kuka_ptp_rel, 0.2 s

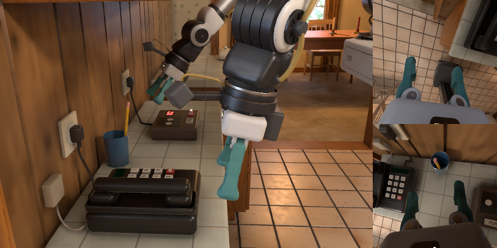R joints 11 59 24 80 -35 10 6, 656 -87 963, 57 22 -80, 38 -93 2, 72. L joints 17 40 -14 99 27 34 -49, 480 388 986, 21 0 -98, 0 -100 0, 72. Torso joints 749. Camera 498 788 1198, 8 -94 -34, -100 -8 -2

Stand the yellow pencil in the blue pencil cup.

R: PTP_REL {A1 -0.26, A2 -5.78, A3 -2.15, A4 8.40, A5 0.61, A6 -3.65, A7 1.94}
